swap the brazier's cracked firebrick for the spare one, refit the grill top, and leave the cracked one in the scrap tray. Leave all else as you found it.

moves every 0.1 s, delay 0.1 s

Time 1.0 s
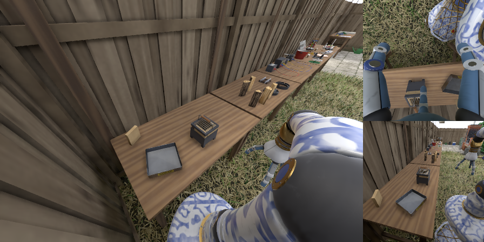C542 R586622314500600500400500498142t500418647i571541647m429541647e533532258

hold
R498500506500499500500t500506500i495497500m505497500
R494500514500497500500t500512500i490494500m510494500
R489500524500494500500t500511500i490494500m510494500
R486500532500492500500t500509499i491495499m509495499
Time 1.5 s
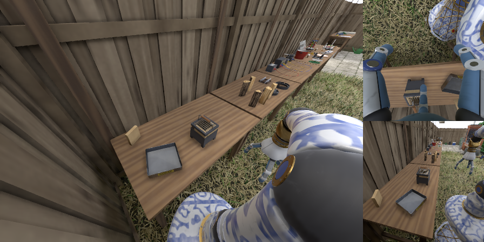C542 R583622321500600499400500491124t500430647i560535647m440535647e535532260

R487500532500493500500t500506500i491495500m509495500
R490500525501495500500t500505500i490495500m510495500
R494499514501497500500t500506500i490494500m510494500
R498499506t500507500i490494500m510494500
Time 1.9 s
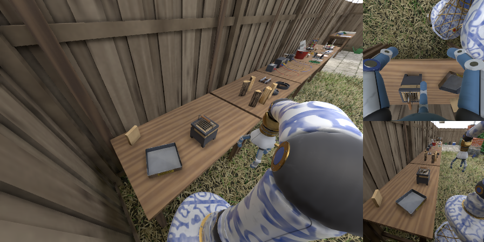C542 R579622330500600500401500485104t500436647i550529647m450529647e538532265

Rt500508500i490494500m510494500
Rt500508500i490494500m510494500
Rt500508500i490494500m510494500
Rt500508500i490494500m510494500
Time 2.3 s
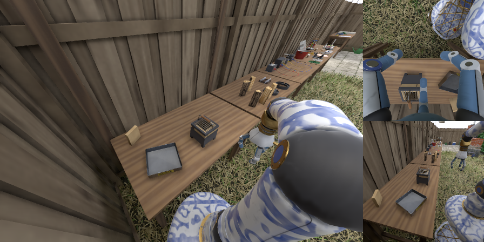C542 R579622330500600500401500485079t500446647i539522647m461522647e538532265

R500495500t500508500i496497500m504497500e500495499
R500487500t500511500i496498500m504498500e500487499
R500481500t500512500e499481500
R500479500t500506499i490494497m510494497e499479500
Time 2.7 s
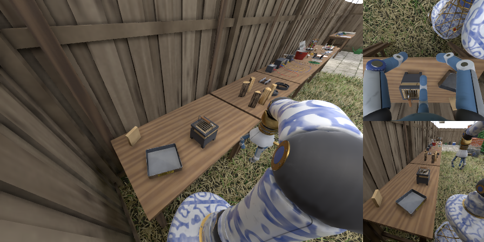C542 R579622330500600500401500485062t500459647i533519647m467519647e537532265

R500482500t500501500i499500500m501500500e500480500
R500489500t500502500e500487500
hold
Rt500502500i502501500m498501500
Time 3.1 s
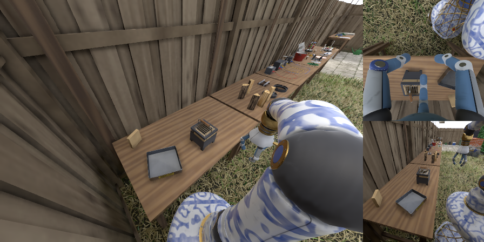C542 R579622330500600500401500485057t500462647i531518647m469518647e538532265

hold
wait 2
B502499502
B507497508
B514494516
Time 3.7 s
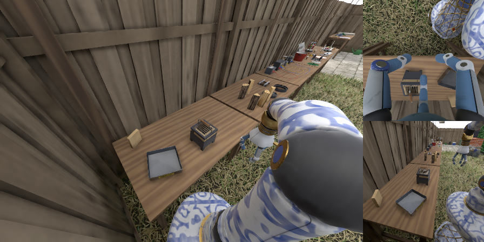C542 R579622330500600500401500485058t500463647i532519646m468519646e538532266

R500500501 B521491524
B528489531
B534487537
B539485543
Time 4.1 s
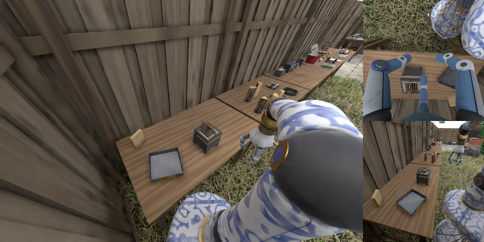C542 R579622330500600500401500485058t500463647i532519646m468519646e538532268

B543483547
B546482551
B547482553
B548482554
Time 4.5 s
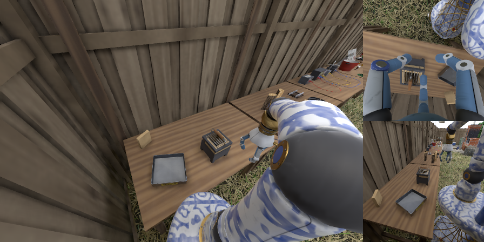C542 R579622330500600500401500485058t500463647i532519646m468519646e538532268

B548482553
B547483552
B544484549
B541484545
